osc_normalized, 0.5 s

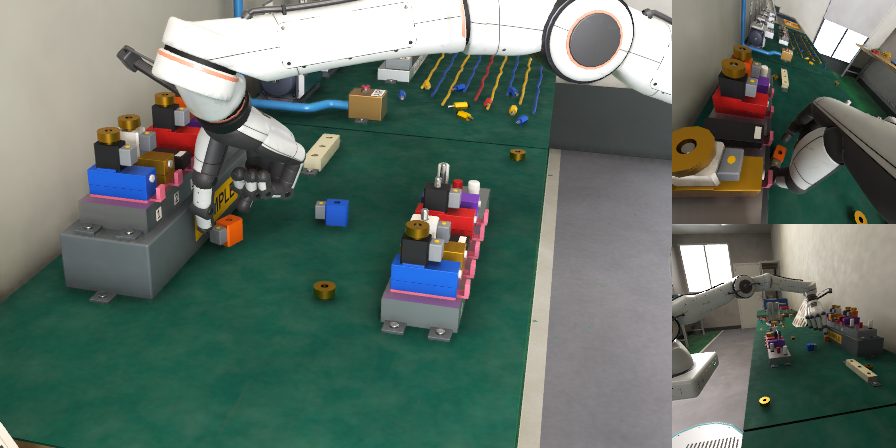R 774 169 50, 26 -9 -96, -32 -95 0, 34, tips 21 28 177, 22 105 178, 9 62 105, -14 57 94, -30 56 84. Base. Camera 350 1157 517, 24 -88 -41, -96 -27 2

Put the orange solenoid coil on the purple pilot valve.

[0.000, 0.003, -0.106, 0.000, 0.000, 0.000, 0.51, 0.000, 0.000, 0.000, 0.000, 0.000, 0.000, 0.000, 0.000, 0.000, 0.000, 0.000, 0.000, 0.000, 0.000, 0.000, 0.000, 0.000, 0.000]
